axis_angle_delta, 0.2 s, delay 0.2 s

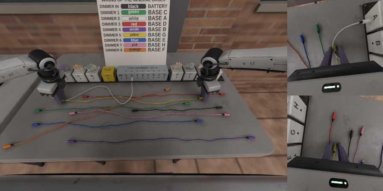R 511 -333 15, 1 -30 -95, -100 -5 0, 22. L 494 446 16, 0 30 -96, 100 1 0, 26. Base. Head 0 53. Camera 144 0 511, 61 0 -79, 0 -100 0

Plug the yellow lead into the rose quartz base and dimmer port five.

right position: 0.0 1.6 -0.1; rotation: 0.82 0.16 0.54 0.3; gripper: 2.2
left position: 0.0 0.0 -0.1; rotation: 0.08 0.99 -0.07 0.1
base: 0.0 0.0 0.0
head: 0.1 0.0
